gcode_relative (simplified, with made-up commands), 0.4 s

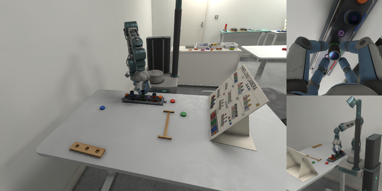R 328 -49 85, 0 0 -100, -94 34 0, 40, tips 0 -30 157, 29 0 157, 0 29 158, -29 0 158. Base. Camera 1165 189 568, -82 -23 -52, -23 97 -7

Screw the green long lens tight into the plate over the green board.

G91 G1 X-0.4 Y-0.1 Z0.0 A0.1 B0.1 C12.5 S40.1
